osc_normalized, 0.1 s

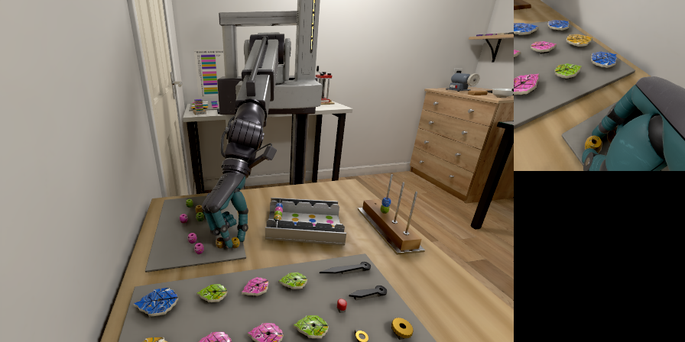R 795 -76 22, 32 28 -90, 66 -75 0, 0, tips 15 35 121, 16 64 122, 6 36 85, -8 31 77, -18 32 70. Camera 1247 -14 372, -92 -3 -40, -2 100 -2

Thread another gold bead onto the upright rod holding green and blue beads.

[0.003, 0.000, 0.013, 0.000, 0.000, 0.000, 1.00, 0.000, 0.000, 0.000, 0.000, 0.000, 0.000, 0.000, -0.003, -0.009, 0.001, -0.001, -0.006, 0.000, 0.000, 0.000]
